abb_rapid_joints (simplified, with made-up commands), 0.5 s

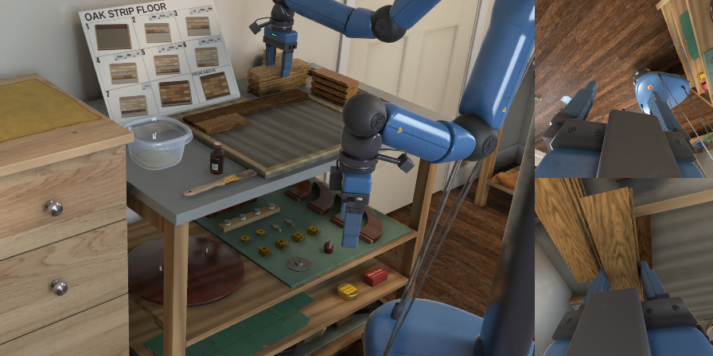R joints 26 30 71 0 -101 109, 560 -450 901, 0 -1 -100, -71 71 -1, 56. L joints 39 7 108 0 -115 -39, 381 457 918, 0 0 -100, 0 -100 0, 94. Torso joints 731. Base. Camera 500 1690 1626, 3 -89 -45, -100 -7 7
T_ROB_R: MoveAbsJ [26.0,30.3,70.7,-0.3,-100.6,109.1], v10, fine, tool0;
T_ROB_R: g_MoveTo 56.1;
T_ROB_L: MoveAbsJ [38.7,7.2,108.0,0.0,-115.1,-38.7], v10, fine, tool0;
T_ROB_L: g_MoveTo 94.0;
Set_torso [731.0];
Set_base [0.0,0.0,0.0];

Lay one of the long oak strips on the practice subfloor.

T_ROB_R: MoveAbsJ [13.7,22.2,79.0,0.1,-101.3,121.0], v300, fine, tool0;
T_ROB_R: g_MoveTo 46.3;
Set_base [0.0,-0.1,0.0];
